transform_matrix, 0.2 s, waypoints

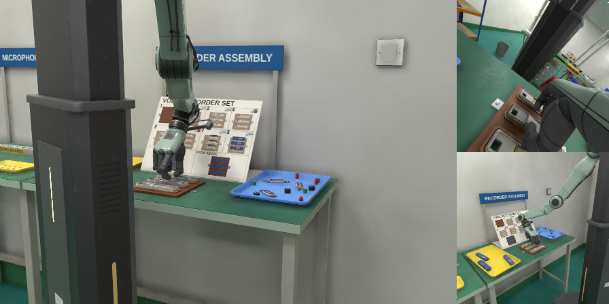R 315 339 32, -4 -2 -100, -90 -43 5, 16, tips 22 32 129, 23 81 131, 8 53 89, -13 48 79. Base. Camera -462 -854 399, 64 75 -19, 76 -65 1
matrix: 0.431 -0.901 -0.043 0.315 -0.902 -0.431 -0.018 0.339 -0.002 0.046 -0.999 0.032; gripper: 0.016; thumb: 0.022 0.032 0.129; index: 0.023 0.081 0.131; middle: 0.008 0.053 0.089; ring: -0.013 0.048 0.079
base: 0.000 0.000 0.000

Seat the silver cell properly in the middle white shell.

matrix: 0.424 -0.905 -0.039 0.315 -0.906 -0.423 -0.014 0.339 -0.004 0.041 -0.999 0.024; thumb: 0.023 0.032 0.129; ring: -0.013 0.049 0.078
